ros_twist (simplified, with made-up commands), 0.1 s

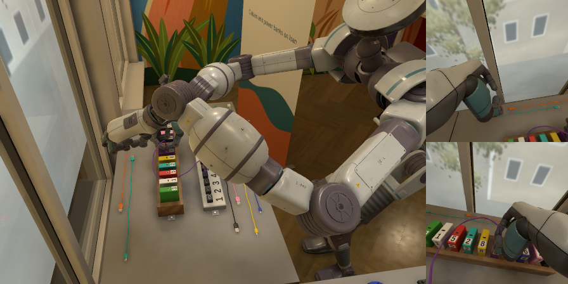R 842 -21 111, 12 37 -92, 98 -16 6, 0, tips 22 47 133, 28 67 137, 9 55 79. L 943 191 295, 12 -35 -93, -98 -17 -6, 7, tips 24 -39 133, 27 -77 135, 9 -54 93. Base. Camera 811 942 880, -12 -78 -61, -99 15 0

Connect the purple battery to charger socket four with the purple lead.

right_twist: {linear: {x: 0.000, y: 0.000, z: -0.010}, angular: {x: 0.00, y: 0.00, z: 0.00}}
right_gripper: {position: 0.000}
right_thumb: {thumb_x: 0.000, thumb_y: 0.000, thumb_z: 0.000}
right_index: {index_x: 0.000, index_y: 0.000, index_z: 0.000}
right_middle: {middle_x: 0.000, middle_y: 0.000, middle_z: 0.000}
left_twist: {linear: {x: 0.000, y: 0.000, z: 0.000}, angular: {x: 0.00, y: 0.00, z: 0.00}}
left_gripper: {position: 0.007}
left_thumb: {thumb_x: 0.000, thumb_y: 0.000, thumb_z: 0.000}
left_index: {index_x: 0.000, index_y: 0.000, index_z: 0.000}
left_middle: {middle_x: 0.000, middle_y: 0.000, middle_z: 0.000}
cmd_vel: {linear: {x: 0.000, y: 0.000}, angular: {z: 0.00}}
